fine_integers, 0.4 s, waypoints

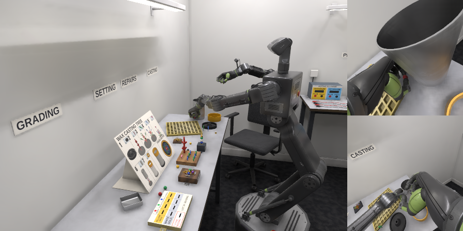R 509 -99 319, 28 77 -57, 94 -35 -1, 8, tips 18 30 106, 18 64 107, 6 43 74, -10 40 66, -21 39 59. L 672 2 18, 2 -16 -99, -99 -11 0, 2, tips 18 -33 106, 18 -58 108, 7 -43 68, -9 -40 60, -21 -39 54. Base. Camera -376 1607 697, 59 -74 -32, -79 -61 -3
50900,-9874,31941,-19686,-13629,-10199,815,1776,3026,10631,1785,6366,10749,589,4314,7371,-978,4039,6607,-2128,3938,5926,67180,162,1819,22573,-20224,1853,212,1799,-3336,10636,1838,-5763,10835,657,-4335,6786,-946,-4008,5990,-2067,-3929,5420,0,0,0

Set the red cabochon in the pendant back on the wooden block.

50878,-9866,31949,-19695,-13636,-10194,812,1773,3028,10630,1782,6341,10736,580,4331,7400,-981,4048,6615,-2108,3935,5932,64544,3356,10807,23264,-16655,4580,0,1839,-3674,10433,1955,-5345,10588,657,-4336,6525,-944,-4104,5746,-2078,-4025,5185,-5,-1,-2
